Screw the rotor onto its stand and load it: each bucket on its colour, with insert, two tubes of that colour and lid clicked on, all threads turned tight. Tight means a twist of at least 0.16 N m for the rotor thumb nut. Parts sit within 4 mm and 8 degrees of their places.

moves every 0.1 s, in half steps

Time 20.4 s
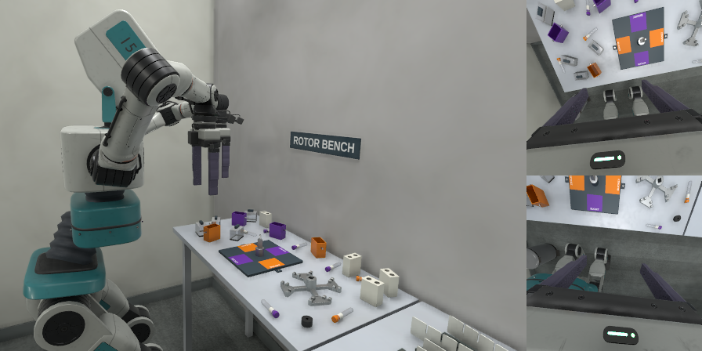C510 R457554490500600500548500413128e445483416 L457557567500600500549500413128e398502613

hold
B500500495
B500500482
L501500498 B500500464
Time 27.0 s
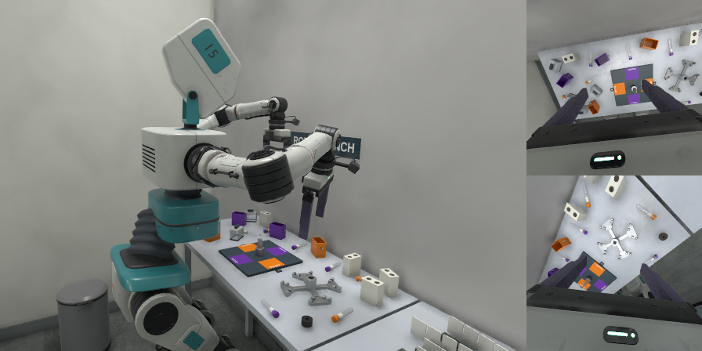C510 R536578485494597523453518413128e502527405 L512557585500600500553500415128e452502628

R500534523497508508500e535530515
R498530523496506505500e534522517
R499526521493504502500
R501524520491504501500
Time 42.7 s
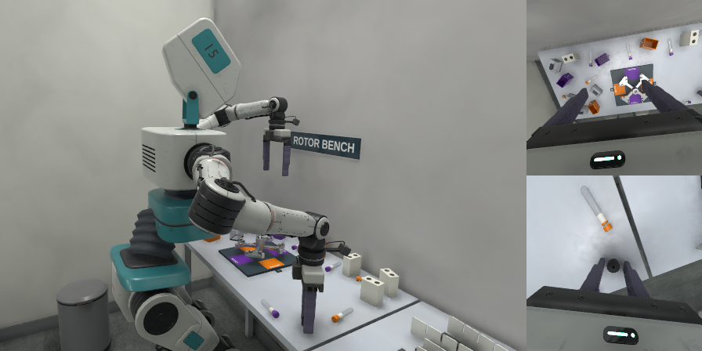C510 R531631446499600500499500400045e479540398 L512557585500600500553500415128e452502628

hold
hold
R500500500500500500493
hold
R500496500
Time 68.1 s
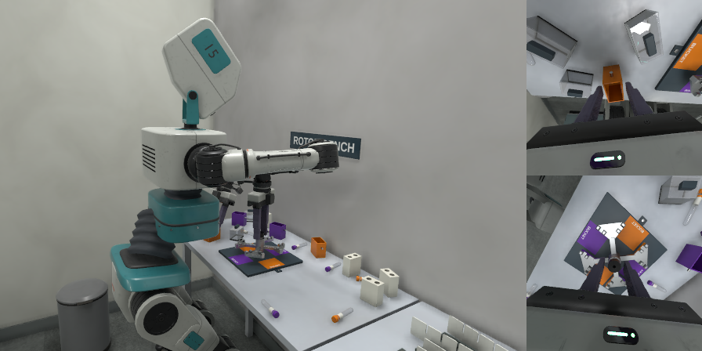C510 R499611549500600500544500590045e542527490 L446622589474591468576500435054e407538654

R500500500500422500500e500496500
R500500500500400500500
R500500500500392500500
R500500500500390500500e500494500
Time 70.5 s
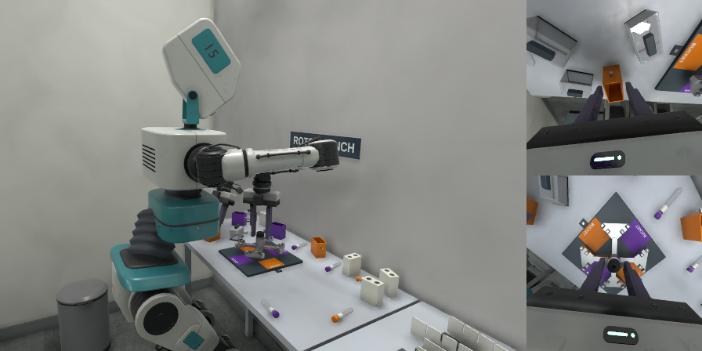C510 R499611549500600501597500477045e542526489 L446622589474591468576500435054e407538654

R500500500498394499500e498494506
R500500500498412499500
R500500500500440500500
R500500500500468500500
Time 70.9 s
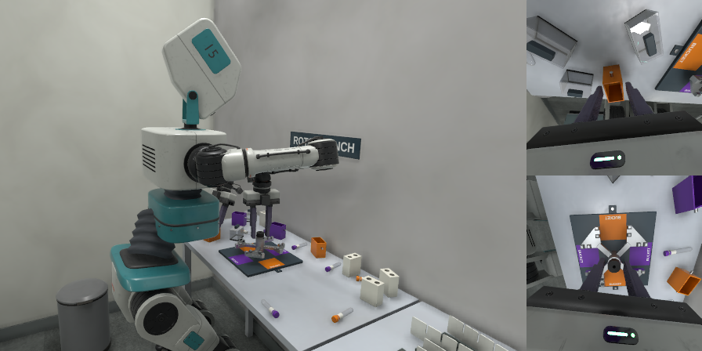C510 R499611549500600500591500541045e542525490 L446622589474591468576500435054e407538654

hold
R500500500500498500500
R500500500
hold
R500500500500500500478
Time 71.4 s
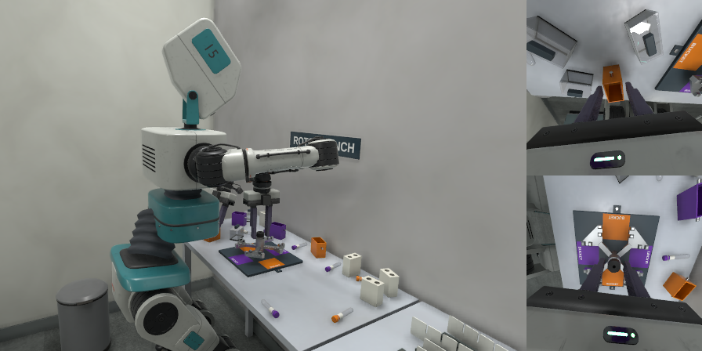C510 R499611549500600500589500546045e542526490 L446622589474591468576500435054e407538654

hold
R500500500
hold
hold
hold
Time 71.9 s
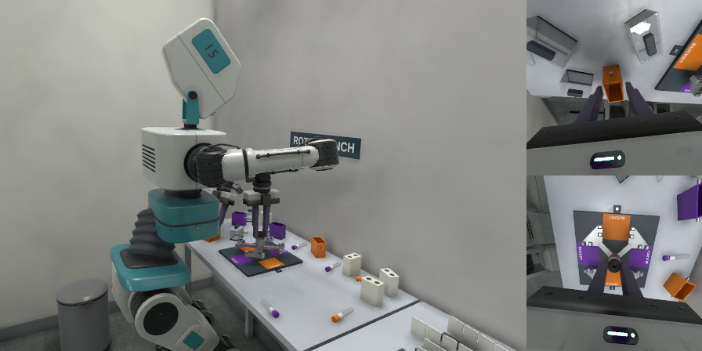C510 R499611549500600500589500546028e542526490 L446622589474591468576500435054e407538654

R500500500500508500493
R500500500500522500500
R500500500500548500504
R500500500500582500500
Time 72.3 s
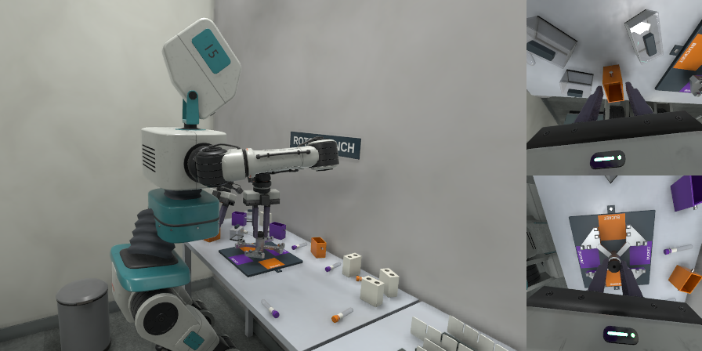C510 R499611549500600500596500527028e542526490 L446622589474591468576500435054e407538654

R500500500500602500500e501496498
R502500501500610500500
R502500501500614500500
R502500501500614500500
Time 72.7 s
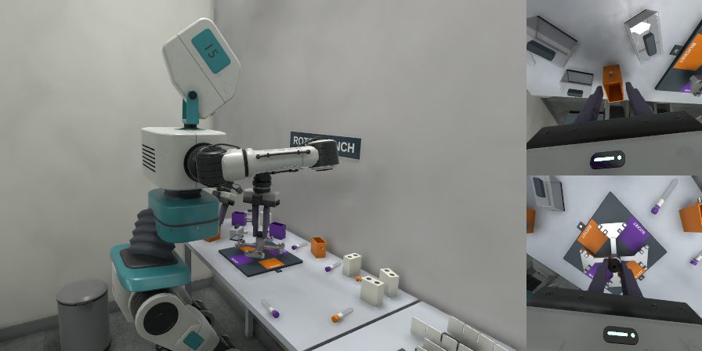C510 R499612549500600500585500448028e542526490 L446622589474591468576499435054e407538654

R502500501500614500500e501500498
R502500501501614498500
R502500501501614498500
R502500501500614500500e500498500
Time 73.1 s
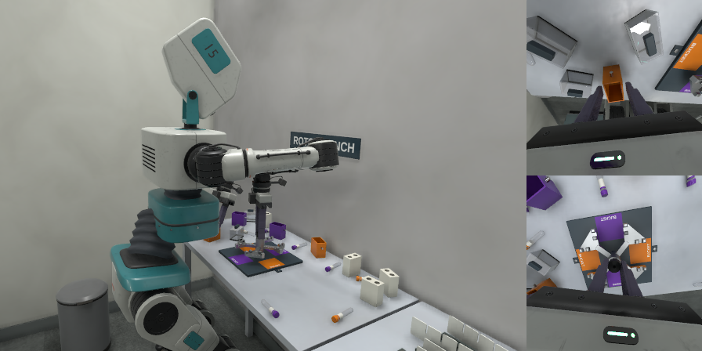C510 R499612549500600500515500401028e542526490 L446622589474591468576499435054e407538654

R503500499500612500500
R503500499500612500500
R503500499500614500500
R503500499500614500500e497496503
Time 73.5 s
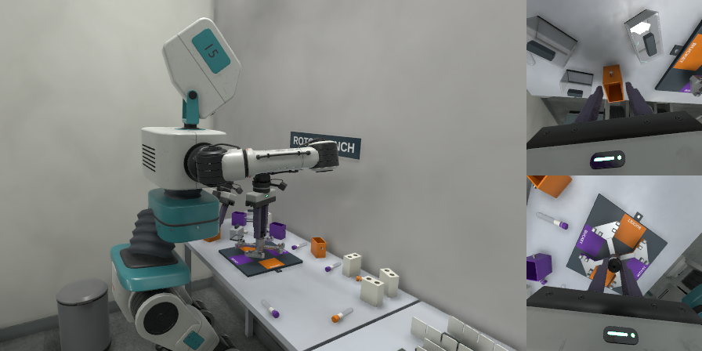C510 R499612549500600500434500425028e542527490 L446622589474591468576499435054e407538654

R503500499500614500500
R503500499500614500500
R501500498500614500500
R501500498500614500500
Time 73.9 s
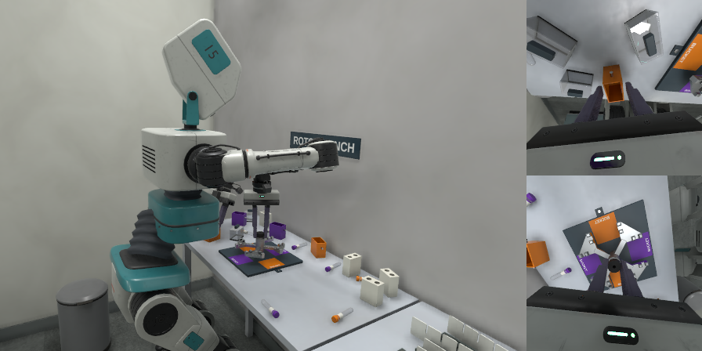C510 R499612549500600500400500502028e542527490 L446622589474591468576500435054e406538654

R501500498500614500500
R501500498500614500500e500496500
R501500498500614500500
R501500498500614500500
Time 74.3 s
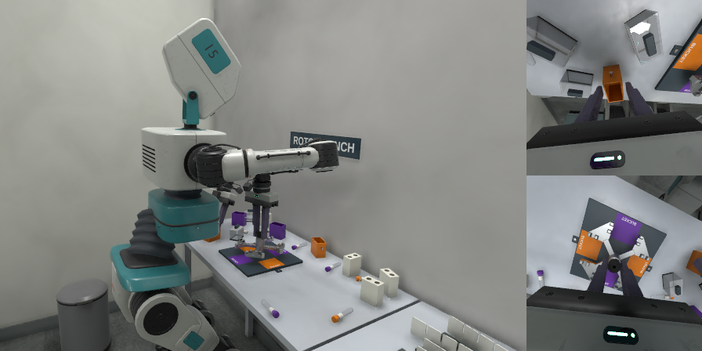C510 R499612549500600500436500577029e542527490 L446622589474591468576499435054e407538654

R500500500500616500490
R502500501500614500500e500498500
R503500499500596500490
R500500500500564500500
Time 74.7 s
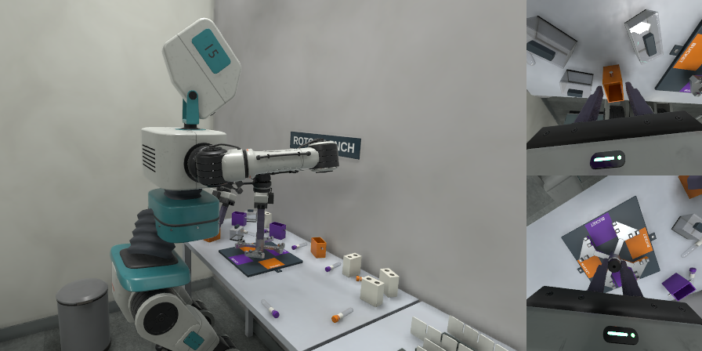C510 R499612549500600500510500600028e542527490 L446622589474591468576499435054e407538654

R498500499500538500500
hold
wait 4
R500500500500506500520 L500500500500500500479
hold
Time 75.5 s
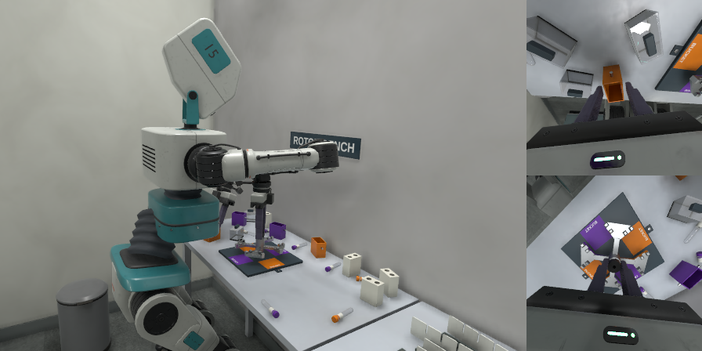C510 R499612549500600500524500597028e542527490 L446622589474591468576500435054e407538654

hold
hold
hold
L500500500500500500493
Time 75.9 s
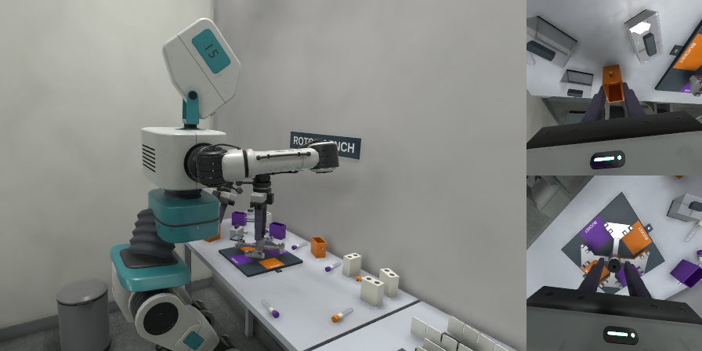C510 R499612549500600500526500597048e542527490 L446622589474591468576500435038e407538654

R500498500 L500498500
R500496500 L500496500
R503486499500498500500 L502486501
R505470498500492500500 L502472501
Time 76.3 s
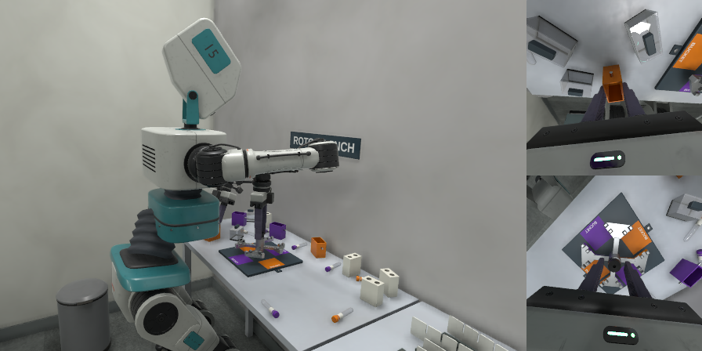C510 R499610549500600500526500597048e542526489 L446621589474591468576500435037e406538654

R515462495500478500500 L506454496
R529464490500458500500 L512440490500504500500
R544474484500438500500 L530440481500508500500
R556488480500420500500 L552450468500510500500
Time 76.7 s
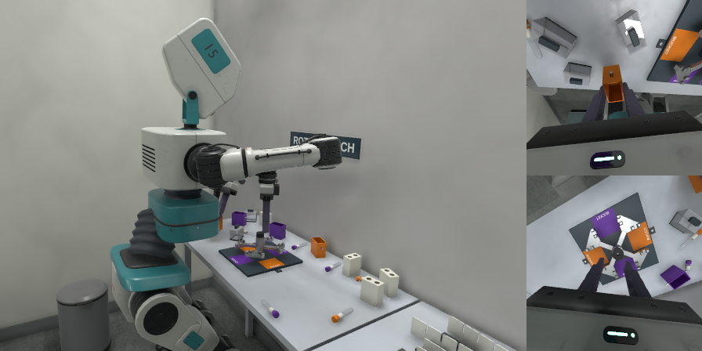C510 R505603546500600500495500600048e543523482 L449609587473591469574499433037e410533654

R564498477498408499500 L571466454499514502500e613480478
R567502476498404499500 L585482444500518500500e628484464
R567504476500404500500 L592490440501520498500
R567504476500404500500e498506452 L595492439498520499500
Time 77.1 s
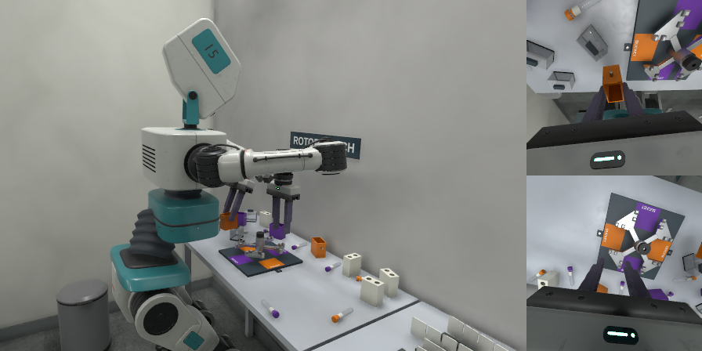C510 R520603541500600500431500572048e544525471 L467604575469591474565501424037e437530646

R567502476500402500500e497500456 L590494442498518499500
R566504478500402500500 L578500450501516498500
R566504478501402498500 L561506461499512497500
R567504476501402498500 L541510475499508497500
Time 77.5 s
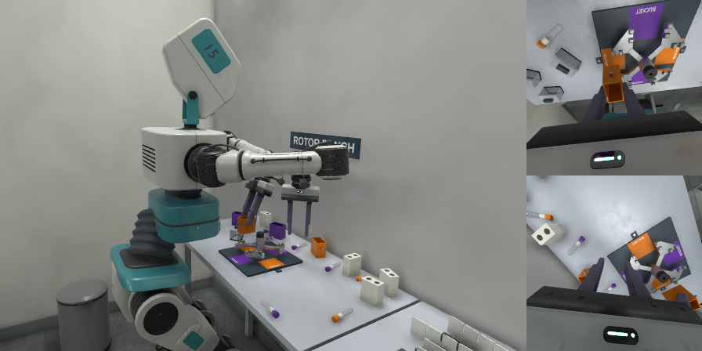C510 R535604536500600500400500506048e543527462 L485604564465591478555500416037e456532633

R567504476498402499500 L521510489
R566504478498402499500 L508508496500502500500
R566502478501402498500e495498479
R567502476501404498500
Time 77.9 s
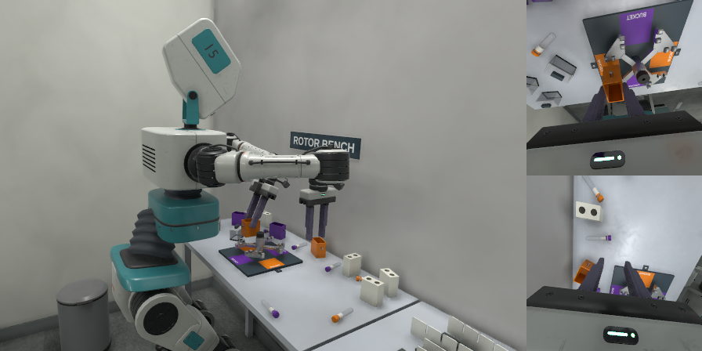C510 R549604531500600500423500437048e542528456 L487606562465591478553500415037e459533630

R567502476500404500500
R564504477500402500500
R566504478500402500500
R566502478501402498500 L500500500
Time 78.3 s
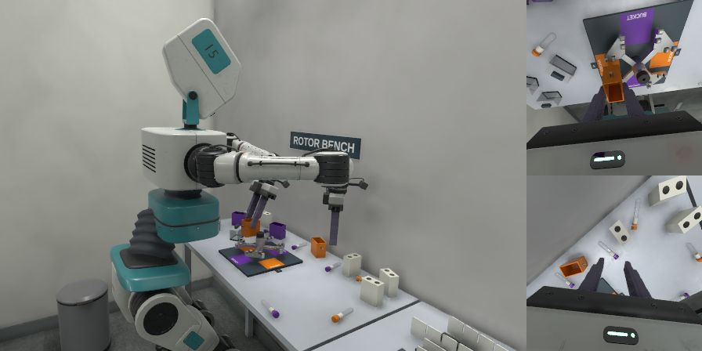C510 R562605526499600500476500403048e541530454 L487606562465591478553500415037e459533630

R561506478501408498500
R555510478499418497500
R544512484499434497500e502498507
R529514491498456499500
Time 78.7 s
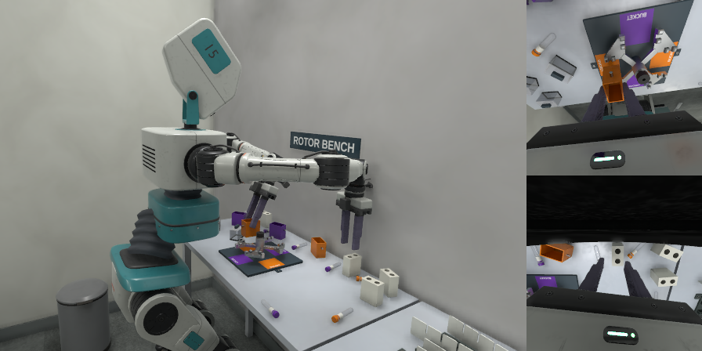C510 R576607521500600500545500411048e542531454 L487606562465591478553500415037e459533630

R515512495500478500500
R505510498500492500500
R503504499501498498500
hold
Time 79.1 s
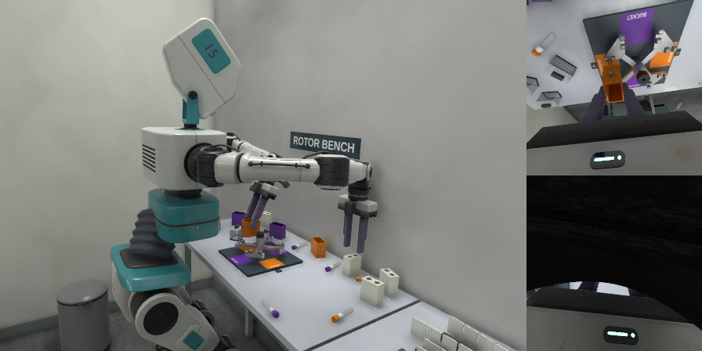C510 R578609520500600500555500416048e542532455 L487606562465591478553500415037e459533630

hold
R500504500 L500502500
R500508500 L500506500
R500520500 L502516501
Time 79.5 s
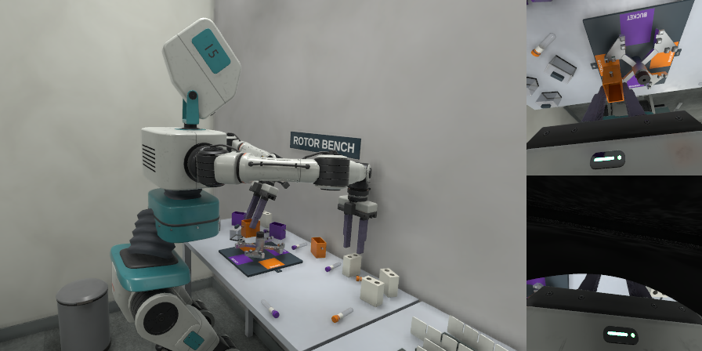C510 R578610520500600500555500416048e542532455 L487606562465591478553500415037e459533630

R502528501498498499500 L502526501500498500500
R503530499 L500536500
R500526500 L500542500
R500516500 L500540500501500498500
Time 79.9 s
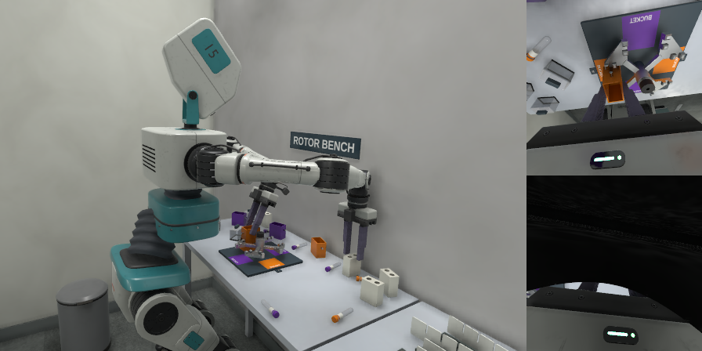C510 R579616520500600499555499417048e542534456 L488614562465591478554500416037e459537630

R500508500 L500534500
L500524500
L500516500
L500508500
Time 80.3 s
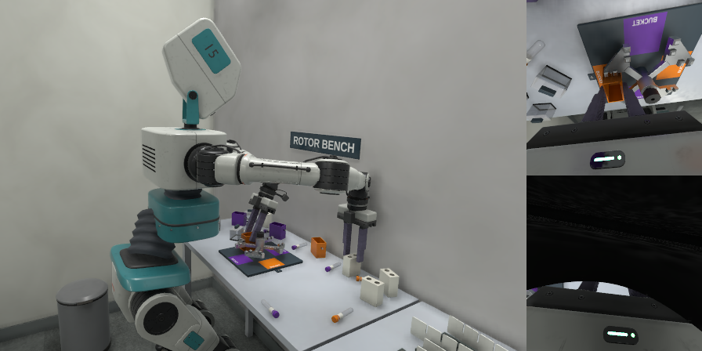C510 R579617520500600500555499417048e542535456 L487620562466591478554500416037e459540630

hold
hold
R500500500500500500479 L499506502500500500516
hold
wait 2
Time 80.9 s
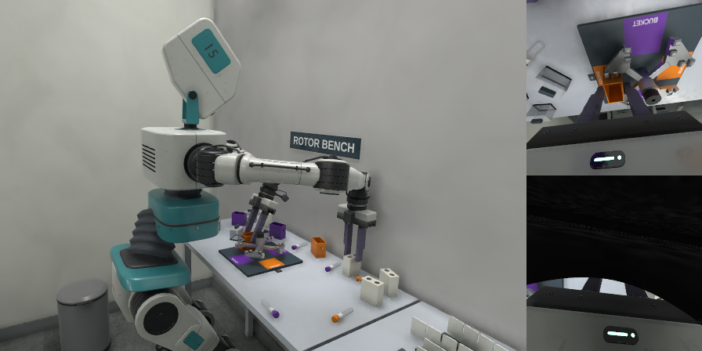C510 R579617520500600500555499417031e542535456 L487621563466591478554500416053e459541629

hold
hold
L500498500
R500500500500500500494 L500494500
R500498500 L500482500
